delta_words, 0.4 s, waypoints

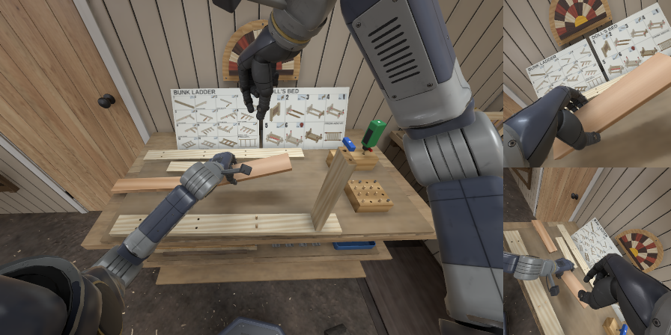R 8 165 333, 0 100 0, -53 0 85, 8, tips 15 31 125, 15 64 125, 6 43 74, -10 40 66, -21 39 59. L -63 464 456, 24 92 32, 8 31 -95, 57, tips 16 -11 125, 20 -83 125, 4 -83 125, -13 -82 121, -28 -80 110. Base. Head 10 44. Camera 1418, 0 69 72, 100 0 0

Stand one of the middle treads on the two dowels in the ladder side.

R right 0 open 1t500499499i500500500m500500500r500500500l500501500 L right 50 up 44 near 11 tipaway 10 cw 1 tipright 22 close 15t505439472i500537490m500521495r501509499l500500500
